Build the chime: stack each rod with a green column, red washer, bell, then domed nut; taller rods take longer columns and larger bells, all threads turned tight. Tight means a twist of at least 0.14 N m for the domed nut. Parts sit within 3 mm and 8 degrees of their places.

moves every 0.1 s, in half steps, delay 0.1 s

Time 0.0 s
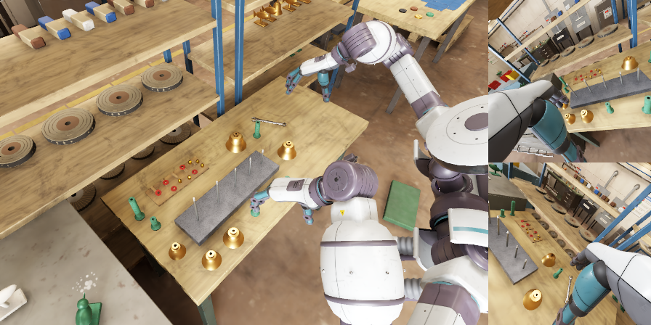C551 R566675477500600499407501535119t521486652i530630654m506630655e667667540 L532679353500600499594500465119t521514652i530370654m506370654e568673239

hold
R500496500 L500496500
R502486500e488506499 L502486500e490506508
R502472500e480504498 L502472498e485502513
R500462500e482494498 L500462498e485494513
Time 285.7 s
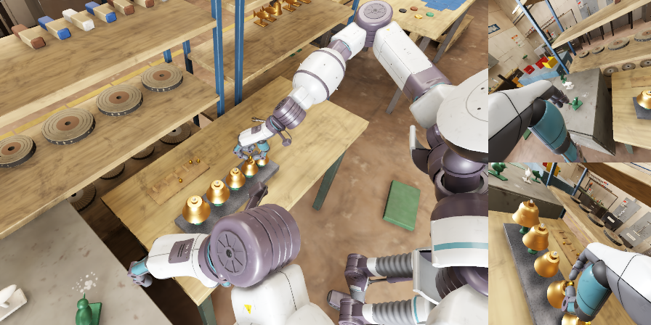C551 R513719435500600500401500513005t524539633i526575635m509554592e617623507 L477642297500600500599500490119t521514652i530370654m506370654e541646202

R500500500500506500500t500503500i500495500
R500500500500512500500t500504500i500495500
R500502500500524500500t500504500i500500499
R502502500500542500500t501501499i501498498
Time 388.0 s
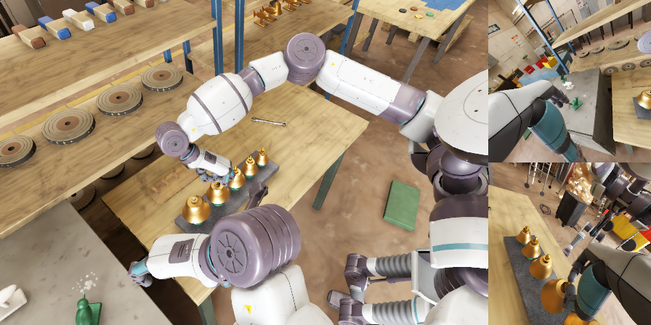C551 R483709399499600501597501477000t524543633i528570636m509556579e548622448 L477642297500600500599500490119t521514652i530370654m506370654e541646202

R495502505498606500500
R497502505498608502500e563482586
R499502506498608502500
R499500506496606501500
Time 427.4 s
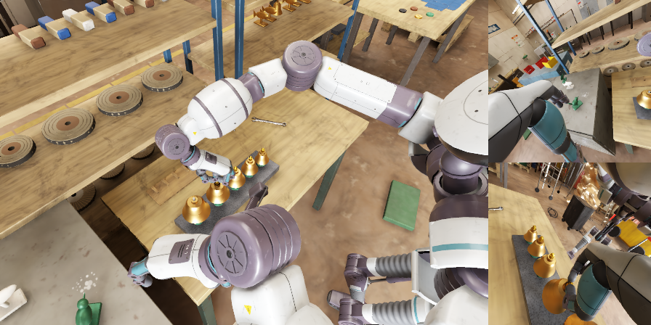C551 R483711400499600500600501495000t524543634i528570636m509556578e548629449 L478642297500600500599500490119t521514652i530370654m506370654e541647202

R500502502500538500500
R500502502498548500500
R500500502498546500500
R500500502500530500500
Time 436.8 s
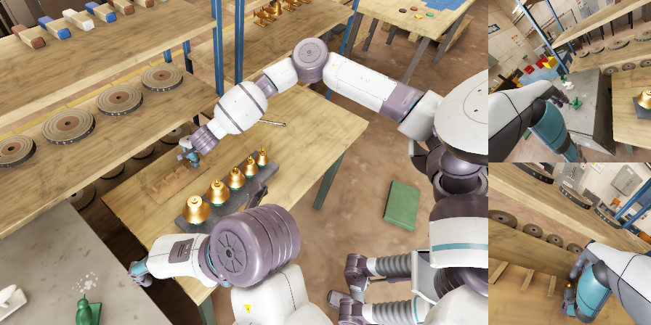C551 R452747455500600500448500585012t524535633i526581635m509554592e560637470 L477642297500600500599500490119t521514652i530370654m506370654e541647202

hold
hold
Rt500503500i500496500
Rt500505500i500495500
Rt500504500i501495500
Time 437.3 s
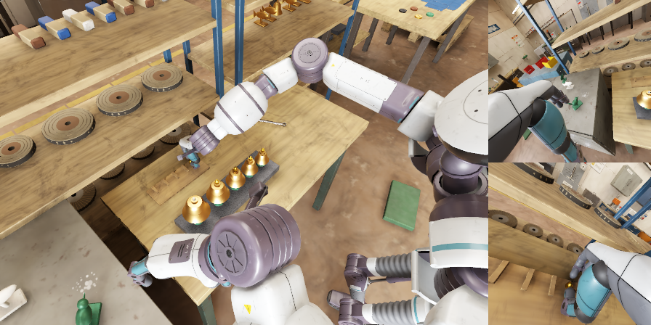C551 R452747454500600500448500585011t524536633i526581635m509554592e560637470 L477642297500600500599500490119t521514652i530370654m506370654e541647202

Ri501495500
Rt500501500i500499500
Rt500502500
Rt500503500
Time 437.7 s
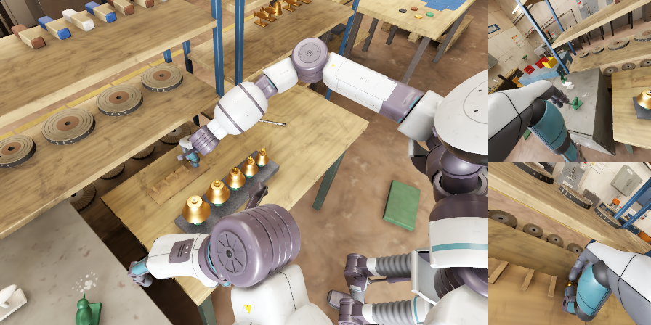C551 R452747455500600500448500585004t524540633i527575636m509554592e560637470 L477642297500600500599500490119t521514652i530370654m506370654e541647202

Rt500504500i500501500
Rt500504500
Rt500504500
Rt500504500
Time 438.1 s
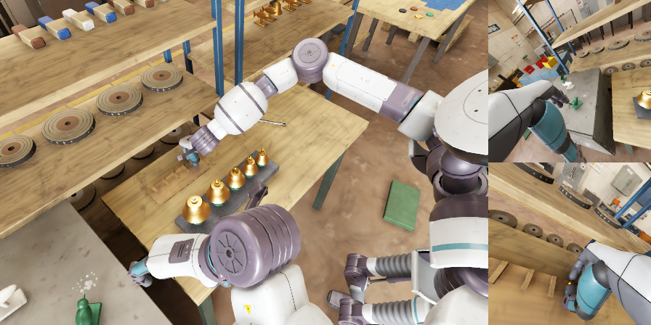C551 R452747454500600500448500585001t524543634i526576636m509554592e560637470 L477642297500600500599500490119t521514652i530370654m506370654e541647202

hold
Rt500503500
Rt500500499i500498499
Rt500501498i500496498m500500498
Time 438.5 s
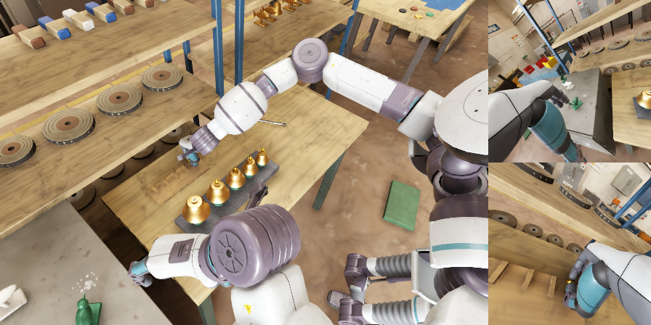C551 R452747454500600500448500585000t524547634i526577636m509554592e560637470 L477642297500600500599500490119t521514652i530370654m506370654e541647202

Rm500500496
Rt501502499
Rm500500496
Rt501503499i501497499m500500496
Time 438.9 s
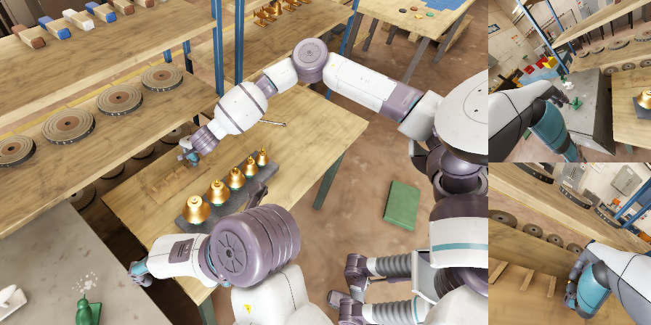C551 R452747455500600500448500585000t524547632i527575635m509554589e560637470 L477642297500600500599500490119t521514652i530370654m506370654e541647202

Rm500500496
Rm500500496
Rm500500496
Rm500500496
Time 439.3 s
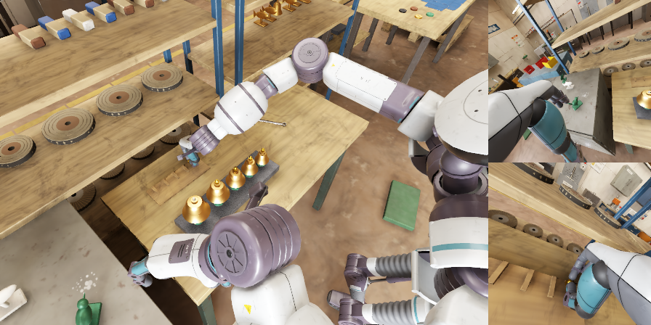C551 R452747454500600500448500585000t525547633i527574634m509554584e560637470 L477642297500600500599500490119t521514652i530370654m506370654e541647202

hold
Rm500501498
hold
R500494500
R498484500
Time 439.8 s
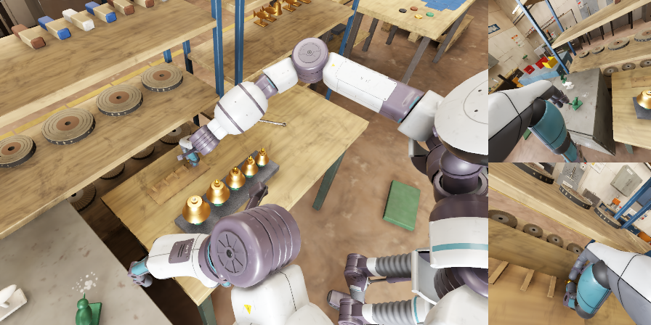C551 R452747454500600500448500585000t525547633i527574634m509555580e560637470 L477642297500600500599500490119t521514652i530370654m506370654e541647202

R499466496500498500500
R501448488500494500500
R505430468500484500500e515448507
R512422445500474500500
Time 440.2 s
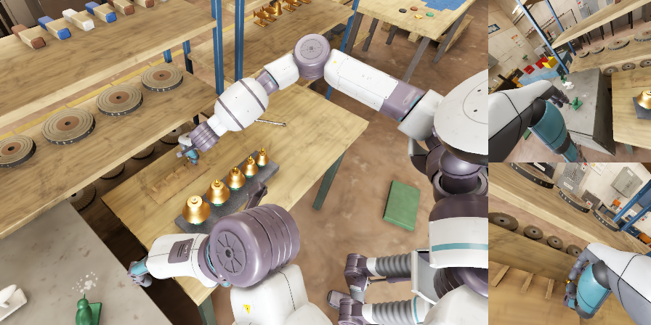C551 R452740453500600500447500585000t525547633i527574635m509555580e562633471 L477642297500600500599500490119t521514652i530370654m506370654e541647202

R517424426500464500500i500497499m500501499
R517434414500460498500t500504498
R519442408498456498500t500505498i500496499
R519444406498454500500t501506497i501495498
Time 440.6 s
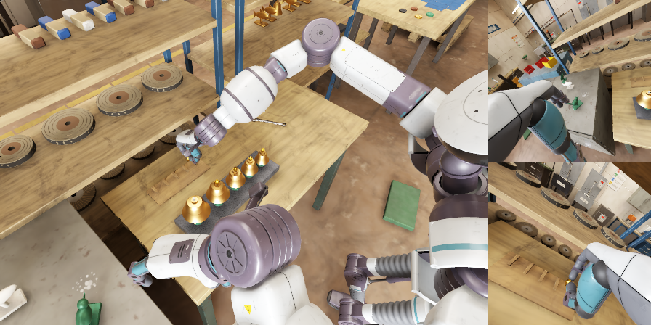C551 R455725439500600501428499570000t525547633i527574635m509556579e565622473 L478642297500600500599500490119t521514652i530370654m506370654e541647202

R519444406498454500500i501494498e514460501
R520444404498454500500t501507496i501493497e510458494
R520444404498454500500t501508496e509466496
R522448404498454498500i501492496e506472493
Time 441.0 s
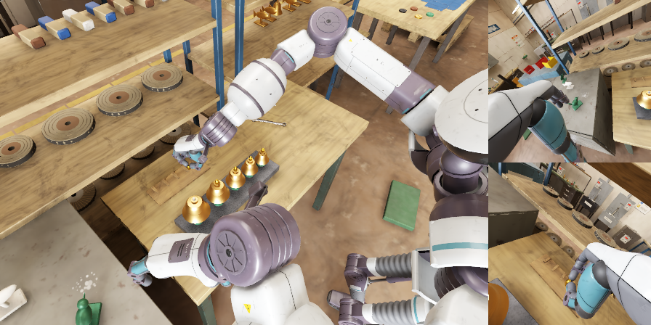C551 R459713419499600500409499542000t525547633i527574635m509556579e568613473 L477642297500600500599500490119t521514652i530370654m506370654e541646202

R518444404498454500500
R520448404498454500500
R518456410498456500500
R516468418498460498500
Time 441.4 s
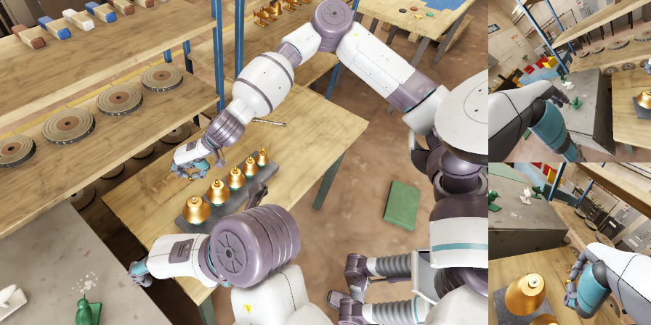C551 R463701399499600501400499510000t524547633i527574635m509556579e568608471 L477642297500600500599500490119t521514652i530370654m506370654e541647202

R513494433498468498500
R507514450498476500500e486510489
R502524474496486499500e489512493
R498518491i501493497e494510499
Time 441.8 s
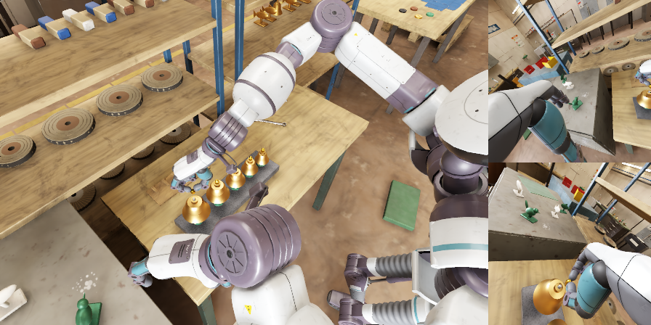C551 R465699384500600501401500486000t524547633i527574635m509556579e566607468 L478642297500600500599500490119t521514652i530370654m506370654e541647202

R500512500t501507497i501494497
Rt501504498i501496498
R500502500t500503498
hold
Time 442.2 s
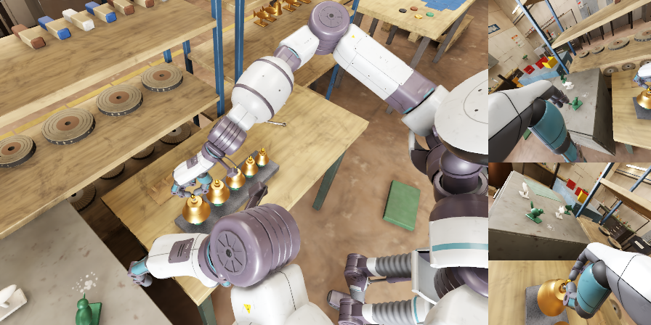C551 R465702383500600499401500484000t525547633i527574635m509556579e565609467 L477642297500600500599500490119t521514652i530370654m506370654e541647202

hold
hold
hold
R502502500
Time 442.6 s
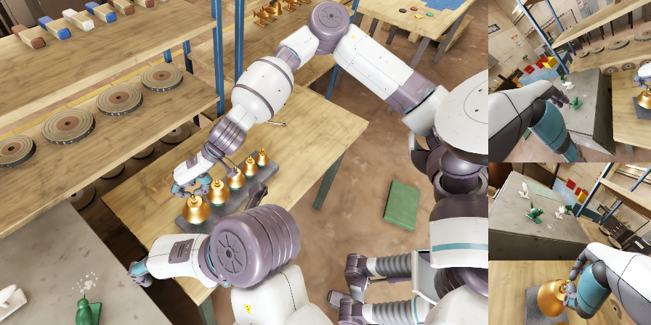C551 R465702383500600499401500484000t524547633i527574635m509556579e565609467 L477642297500600500599500490119t521514652i530370654m506370654e541647202

R502506502
R500510502
R500512502
R500512500
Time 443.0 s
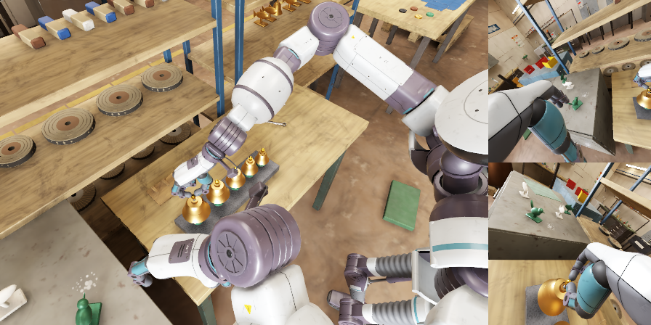C551 R465703383500600499401500484000t524547633i527574635m509556579e565609468 L478642297500600500599500490119t521514652i530370654m506370654e541647202

R500510500
R500508500
Ri500499500m500499501
R500500500t501505498m500499502
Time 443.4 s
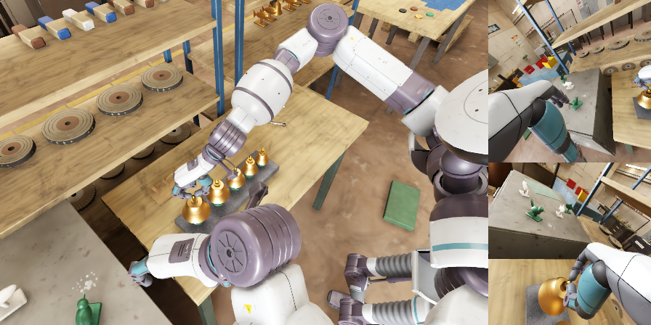C551 R465704383500600499401500484000t524546633i527573634m509556579e565610468 L478642297500600500599500490119t521514652i530370654m506370654e541647202

Ri500498500
Rt501506498i500497500
Rt502506497
Rt502507497i501496499m500500499
hold
Rt502509496i501495498m500501498
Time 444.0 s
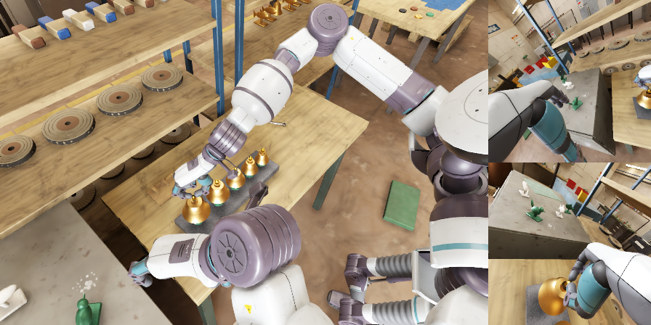C551 R465704383500600499401500484000t524547633i527573635m509555580e565610468 L478642297500600500599500490119t521514652i530370654m506370654e541647202

Ri501494497
R498500500t502510495i501493497
hold
hold
R498498500
hold
hold
R500500500
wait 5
R498500500500502500500
R498500500500510500500
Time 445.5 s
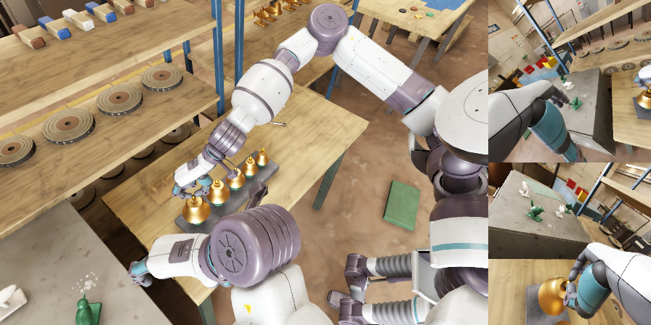C551 R465704383500600499401500484000t524547634i527573635m509556579e565610468 L477642297500600500599500490119t521514652i530370654m506370654e541647202

R498500500500522500500
R497500497502540500500
R497500497502560500500
R497502497502582500500e462478434
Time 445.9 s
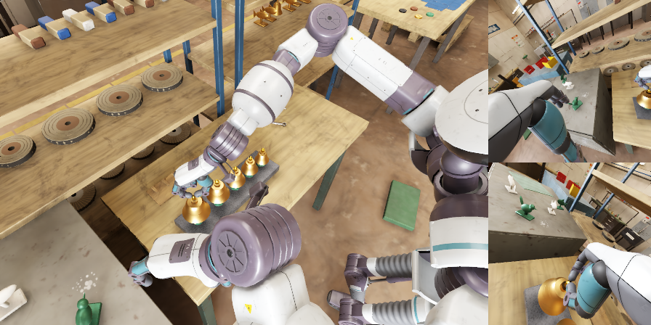C551 R466704383500600499400500500000t524547634i527572635m509556579e563609465 L478642297500600500599500490119t521514652i530370654m506370654e541647202

R497502497502598498500
R497502497502606498500
R497502497502606498500t503511494i501496498e446502402
R496502499502606498500
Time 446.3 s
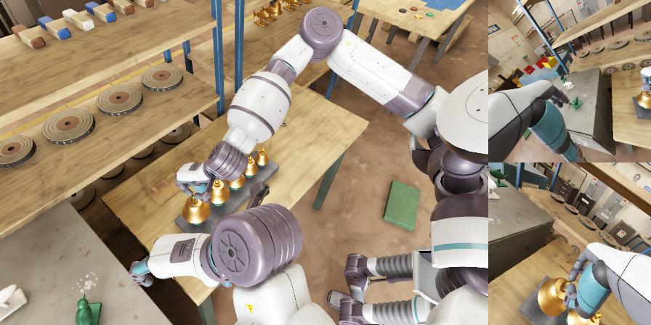C551 R466704383500600498421501561000t524546634i527571634m509556579e555607451 L478642297500600500599500490119t521514652i530370654m506370654e541646202

R496502499504606499500
R496502499505606497500e455532410
R498502500503606497500t504512493
R496502499502606498500t504511494e465558437
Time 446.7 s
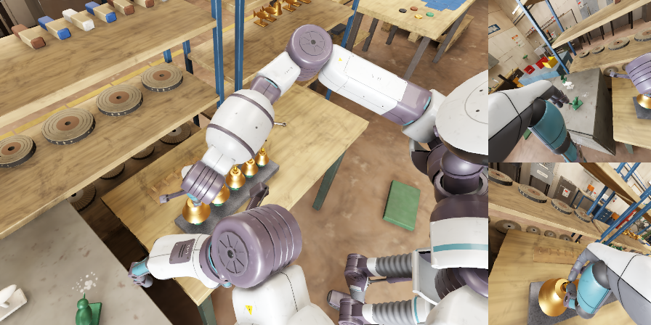C551 R467704382500600498485502599000t523546634i528571634m509556579e545611433 L478642297500600500599500490119t521514652i530370654m506370654e541646202

R496502499502606498500t504511493i500496498e466594458 Le498506502
R498504502501606496500e472598469
R499506504501606496500e481562465
R500508502501604496500t500505499i501496498e488532464
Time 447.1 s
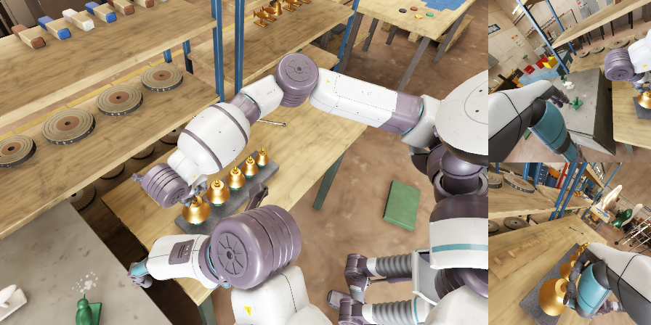C551 R466704381499600498558502581000t525550631i527570634m509556579e538626423 L477642296500600500599500490119t521514652i530370654m506370654e541647202

R499502496500604498500t499501502m500499501e492528480 Le502496498
R499504496500606498500t499501501
R497506497498606500500t499502500i500496499
R498506502498578500500t500503499i501495498
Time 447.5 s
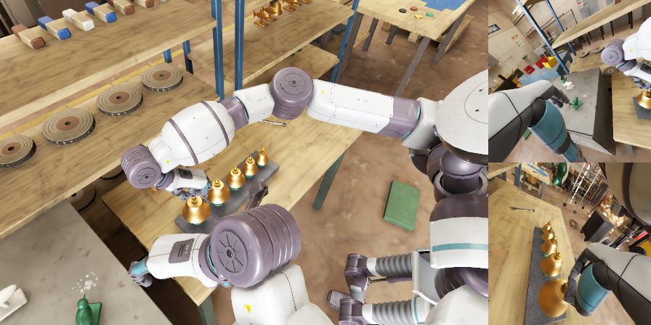C551 R466704380499600500598501518000t526553630i528569633m509555579e536633420 L478642297500600500599500490119t521514652i530370654m506370654e541647202

R500506502498536498500t500504499
Rt500501501i500497499
Rt500499502i500499500m500500502
R498500498500500500500m500500504
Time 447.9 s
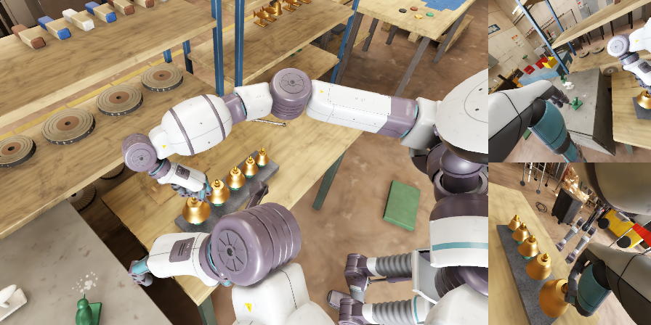C551 R466704381499600500599501483000t525554630i528569634m509555580e537636424 L478642297500600500599500490119t521514652i530370654m506370654e541647202

hold
R500502500t499501500i500497499
Rt500502499
Rt500503499i501496498
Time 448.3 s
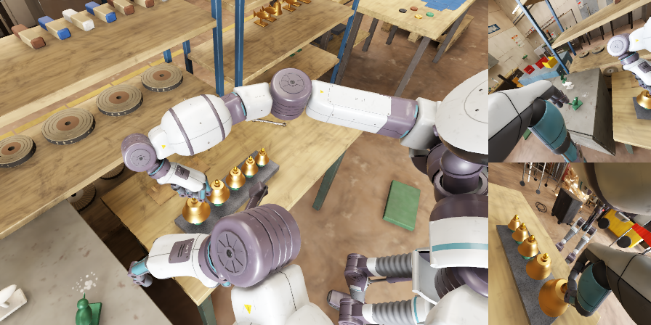C551 R465704381499600500599501483000t525553631i527570634m509555583e537636424 L477642297500600500599500490119t521514652i530370654m506370654e541647202

Rm500500499
R500502500500498500500t500499500i500499499m500499501
Rt500490502i499506500m500499506e500512502
R500500502498496500500t499484504i498510501m500499509
R500500502498490500500t500484504i499510501m500498505e498514500
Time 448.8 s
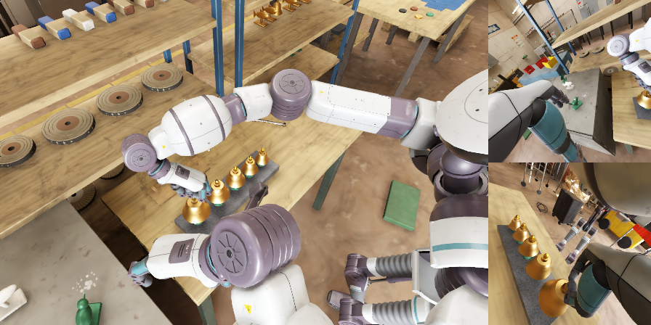C551 R466704381500600500599500484000t525549631i527572634m509554587e537636424 L478642297500600500599500490119t521514652i530370654m506370654e541647202

R500502502500472500500t500488502i499506501m500500503
R500504500500450500500t500496499m500501502e496484474
R500500500500426500500e497454467
R502500500500408500500t500501499
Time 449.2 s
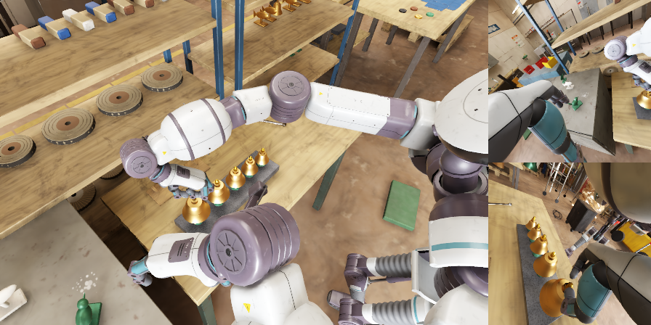C551 R465704381500600499599500511011t524535634i526580635m509554592e537637422 L477642297500600500599500490119t521514652i530370654m506370654e541647202

R502500500502400500500
R500500502502398500500e506484518
R500500502502398502500e508490537
R500502502500398502500e517466545
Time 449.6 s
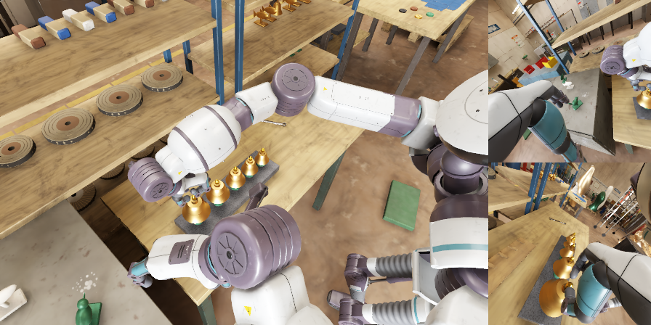C551 R466704381501600499567500574011t524536633i526580635m509554593e537629420 L478642297500600500599500490119t521514652i530370654m506370654e541647202

R500500502502398502500
R500498500502398502500
R502502500500398502500
R502502502500398502500
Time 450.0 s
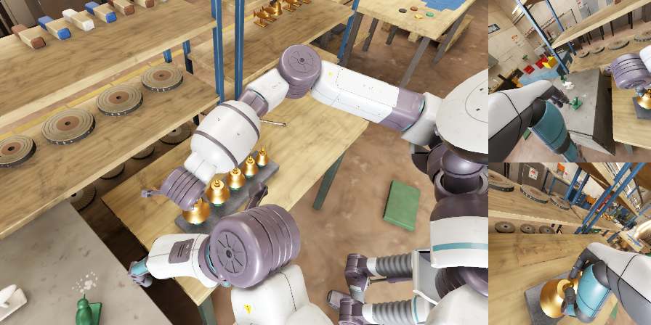C551 R466705381501600500500500600011t524536633i526580635m509554593e541622430 L478642297500600500599500490119t521514652i530370654m506370654e541646202

R499502504500398502500
R500502502498398502500e546474586
R500500502498398502500
R502500500498398502500
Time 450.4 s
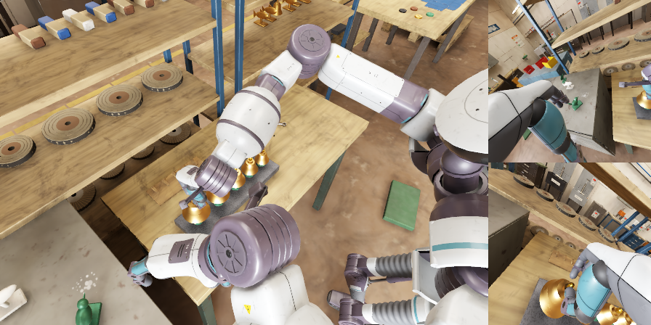C551 R465705382501600500432500573011t524536633i526580635m509554593e549615446 L477642297500600500599500490119t521514652i530370654m506370654e541646202

R502502502498398502500
R500502502496400501500e554512586
R500502502496414501500
R498498502496432501500
